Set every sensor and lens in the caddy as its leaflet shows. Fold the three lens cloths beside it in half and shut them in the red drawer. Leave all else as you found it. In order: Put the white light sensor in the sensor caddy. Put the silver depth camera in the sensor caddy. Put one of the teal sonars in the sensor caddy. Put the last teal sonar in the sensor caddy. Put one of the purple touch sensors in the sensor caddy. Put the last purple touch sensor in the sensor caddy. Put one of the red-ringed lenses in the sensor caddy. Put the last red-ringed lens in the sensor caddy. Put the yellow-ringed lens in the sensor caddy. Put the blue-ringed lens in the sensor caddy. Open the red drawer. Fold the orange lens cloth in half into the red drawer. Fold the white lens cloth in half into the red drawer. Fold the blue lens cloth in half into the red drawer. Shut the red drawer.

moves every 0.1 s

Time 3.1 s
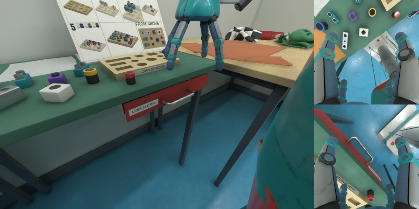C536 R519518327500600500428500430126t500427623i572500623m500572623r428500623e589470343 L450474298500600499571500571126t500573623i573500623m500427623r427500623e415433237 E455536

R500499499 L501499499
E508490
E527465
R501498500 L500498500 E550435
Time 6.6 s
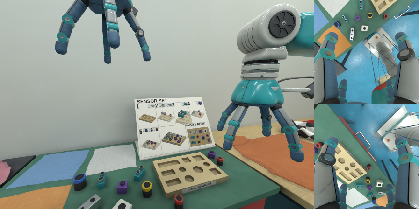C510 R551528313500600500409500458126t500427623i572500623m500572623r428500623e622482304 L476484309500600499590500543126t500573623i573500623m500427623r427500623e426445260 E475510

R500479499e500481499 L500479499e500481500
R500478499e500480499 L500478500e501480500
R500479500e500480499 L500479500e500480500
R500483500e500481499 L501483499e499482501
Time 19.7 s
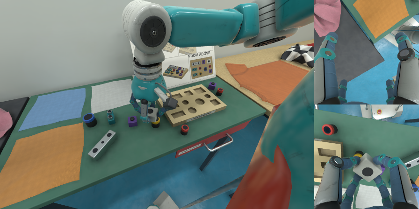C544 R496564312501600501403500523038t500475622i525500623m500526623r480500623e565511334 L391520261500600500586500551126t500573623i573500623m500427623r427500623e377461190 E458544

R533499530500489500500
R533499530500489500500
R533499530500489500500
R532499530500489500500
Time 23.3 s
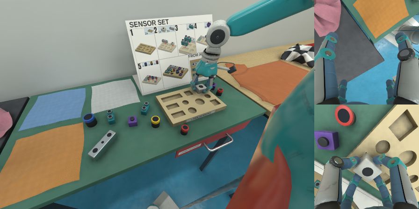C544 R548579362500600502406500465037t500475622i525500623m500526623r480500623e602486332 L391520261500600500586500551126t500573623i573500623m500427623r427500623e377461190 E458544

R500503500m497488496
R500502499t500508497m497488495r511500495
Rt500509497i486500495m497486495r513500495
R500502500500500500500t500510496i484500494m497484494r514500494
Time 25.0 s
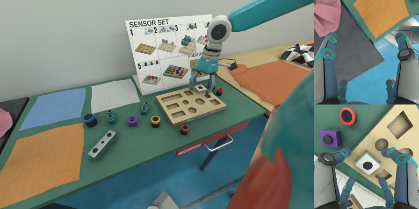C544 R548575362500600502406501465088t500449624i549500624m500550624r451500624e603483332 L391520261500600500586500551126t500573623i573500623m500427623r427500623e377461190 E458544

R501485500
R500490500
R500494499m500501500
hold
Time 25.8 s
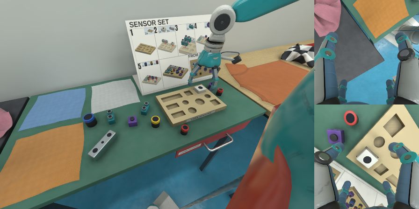C544 R548568362500600502407500464106t500440623i560500623m500560623r441500623e604480332 L391520261500600500586500551126t500573623i573500623m500427623r427500623e377461190 E458544

R489482492500497500500
R479483484500495500500
R471489478500493500500
R466495474500492500500
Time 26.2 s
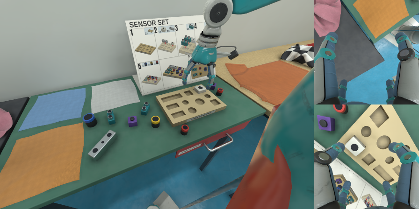C544 R540563356500600502409501458106t500440623i560500623m500560623r441500623e602479334 L391520261500600500586500551126t500573623i573500623m500427623r427500623e377461190 E458544

R464498473500491500500e480517509
R464498473500491500500e478517509
R465498473500492500500e476519508
R465499473500492500500e474520507
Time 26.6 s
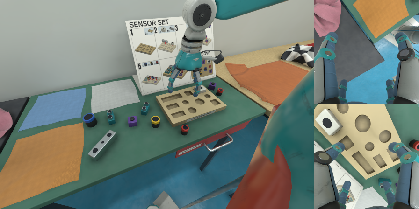C544 R522563343500600502416501446106t500440623i560500623m500560623r441500623e593487337 L391520261500600500586500551126t500573623i573500623m500427623r427500623e377461190 E458544

R465499473500491500500
R465499474500491501500
R465499473500492501500
R465498473500492500500
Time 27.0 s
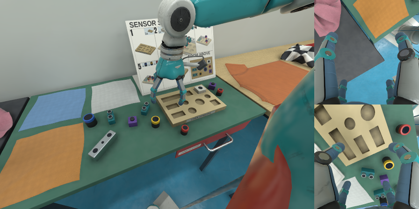C544 R506563331499600502424501435106t500440623i560500623m500560623r441500623e580496339 L391520261500600500586500551126t500573623i573500623m500427623r427500623e377461190 E458544

R465499473500492500500
R465499474500492500500
R465499474500491500500
R465498474500491500500
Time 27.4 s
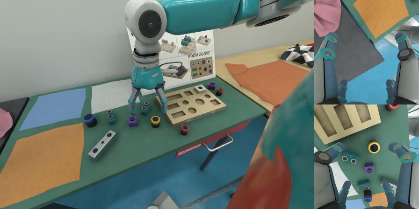C544 R493563321500600502432501427106t500440623i560500623m500560623r441500623e563502339 L391520261500600500586500551126t500573623i573500623m500427623r427500623e377461190 E458544

R465498474500491500500
R465499473500492500500
R465499473500492501500
R465499473500491501500
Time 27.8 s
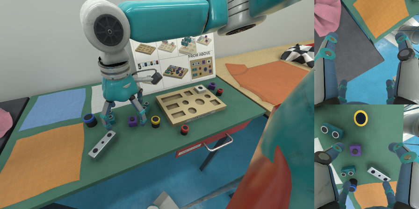C544 R477563310499600501442501419106t500440623i560500623m500560623r441500623e545506336 L391520261500600500586500551126t500573623i573500623m500427623r427500623e377461190 E458544

R465499474500491500500
R466501474500492500500
R471508477500493500500
R477515482500494501500
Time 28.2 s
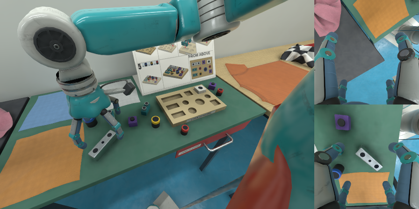C544 R463565299500600501452501412106t500440623i560500623m500560623r441500623e529508329 L391520261500600500586500551126t500573623i573500623m500427623r427500623e377461190 E458544

R487517490
R496514497
R501508499
hold
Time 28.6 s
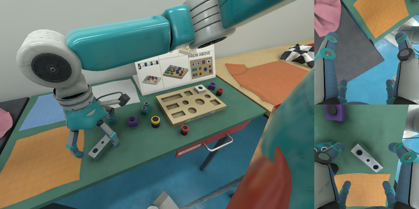C544 R459572297499600501455501411106t500440623i560500623m500560623r441500623e525511326 L391520261500600500586500551126t500573623i573500623m500427623r427500623e377461190 E458544

hold
hold
R500501499
R500504498
R500510497
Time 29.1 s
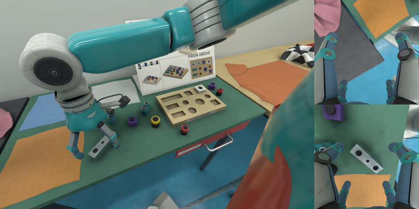C544 R459573296499600501455500411106t500440623i560500623m500560623r441500623e525511326 L391520261500600500586500551126t500573623i573500623m500427623r427500623e377461190 E458544

R500514497
R500515498
R500515499
R501512500
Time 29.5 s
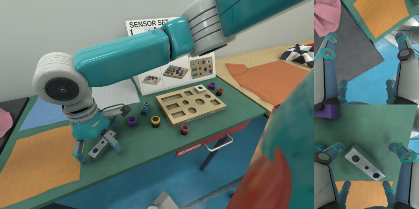C544 R459580296499600501455501411106t500440623i560500623m500560623r441500623e525514323 L391520261500600500586500551126t500573623i573500623m500427623r427500623e377461190 E458544

R501507499
R501502499
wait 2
Rt500506500i495500500m500495500r504500500
hold
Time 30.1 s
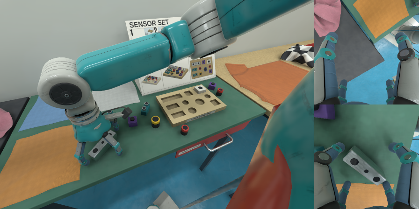C544 R459582296499600501455500411104t500442623i559500623m500559623r441500623e526515322 L391520261500600500586500551126t500573623i573500623m500427623r427500623e377461190 E458544

Ri495500500m500495500r504500500
Ri494500500m500495500r504500500
Rt500501500i494500500m500495500r504500500
Rt500502500i494500500m500495500r504500500
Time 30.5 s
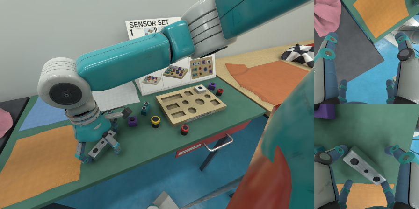C544 R459582296499600501455500411093t500446623i552500623m500552623r447500623e526515323 L391520261500600500586500551126t500573623i573500623m500427623r427500623e377461190 E458544

Rt500503500i494500500m500495500r504500500
Rt500503500i495500500m500495500r504500500
Rt500504500i495500500m500500499r505500500
Rt500499500i495500500m500501500r505500500
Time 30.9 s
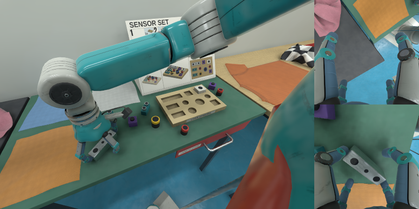C544 R459582296499600501455501411088t500449623i545500623m500550623r452500623e526515323 L391520261500600500586500551126t500573623i573500623m500427623r427500623e377461190 E458544

Ri495500500r505500500
Ri495500500r505500500
Ri495500500r505500500
Ri495500500r505500500
Ri495500500r505500500
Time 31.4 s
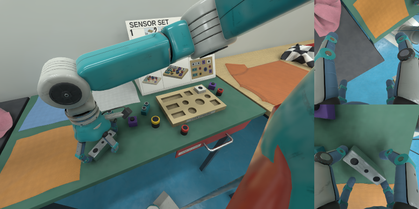C544 R459582296499600501455501411090t500447623i539500623m500551623r458500623e526515323 L391520261500600500586500551126t500573623i573500623m500427623r427500623e377461190 E458544

Ri495500500r505500500
Ri495500500r505500500
Ri495500500r505500500
Ri495500500r505500500
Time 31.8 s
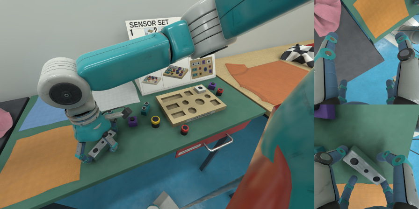C544 R459582296499600501455500411090t500447623i534500623m500551623r463500623e526515323 L391520261500600500586500551126t500573623i573500623m500427623r427500623e377461190 E458544

Ri495500500r506500500
Ri495500500r506500500
Ri495500500r506500500
Ri495500500r506500500
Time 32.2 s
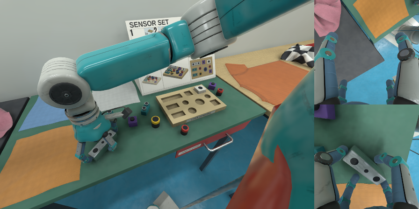C544 R459582296499600501455500411090t500447623i527500623m500551623r470500623e526515323 L391520261500600500586500551126t500573623i573500623m500427623r427500623e377461190 E458544

Ri495500500r506500500
Ri495500500r506500500
Ri495500500r506500500
Ri495500500r506500500
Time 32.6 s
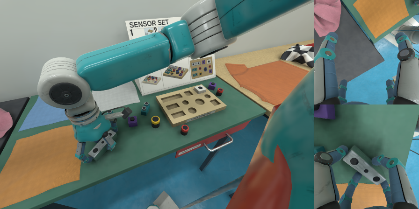C544 R459582296499600501455500411090t500447623i522500623m500551623r476500624e526515323 L391520261500600500586500551126t500573623i573500623m500427623r427500623e377461190 E458544

Ri495500500r506500499
Ri495500500r506500499
Ri495500500r506500500
Rt500506500i495500498m500495500r505500498
Rt500511500i489500494m500487499r511500494
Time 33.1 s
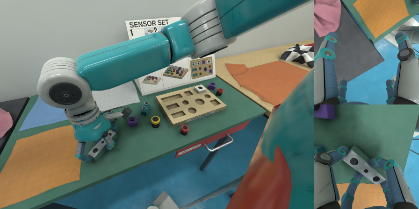C544 R459582296499600501455500411087t500449623i518500624m500549623r482500624e526515323 L391520261500600500586500551126t500573623i573500623m500427623r427500623e377461190 E458544

Rt500515499i483500490m500481498r516500490
Rr517500491
Ri484500492r516500492
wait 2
R500492499
